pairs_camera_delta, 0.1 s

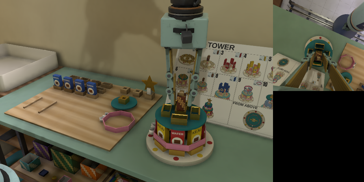R 136 16 784, 4 89 45, -97 -7 23, 36. Camera 551, -4 -89 -45

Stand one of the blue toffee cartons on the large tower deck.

position x=-1 y=-15 z=-8
